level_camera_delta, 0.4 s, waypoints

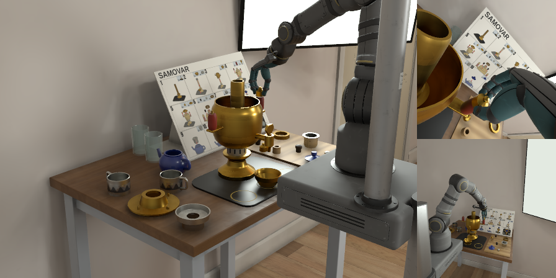R 151 494 1741, -1 100 -1, -63 0 78, 17, tips 13 25 104, 20 55 105, 5 54 105. Base. Camera 730, 0 35 94, 100 1 0

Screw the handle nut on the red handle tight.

R500499500500500500513t499492500i500508500m500510501 B500500500
